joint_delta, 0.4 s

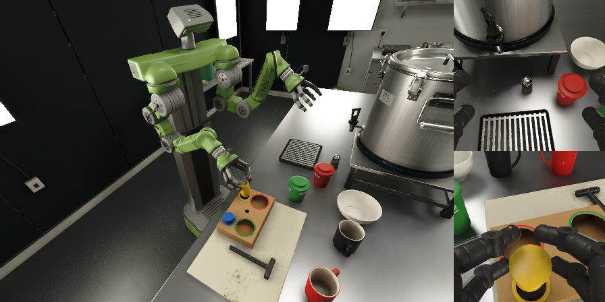R joints -6 -55 68 107 13 -71 116, 515 -174 136, 87 0 -50, 0 -100 0, 12, tips 18 -15 143, 18 12 142, -18 27 146, -18 -26 146. L joints 8 -20 96 80 48 -132 139, 543 261 339, 78 11 -61, 14 -99 1, 110, tips 18 63 147, 18 -63 147, -18 -63 147, -18 63 147. Torso joints 703. Base. Camera 913 -609 751, -60 53 -60, 70 71 -8

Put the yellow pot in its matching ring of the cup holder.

R505517452526503515476499t500500500i500499500m500484495r500515495 L500499501499499501499501t500500500i500500500m500500500r500500500 B500500500
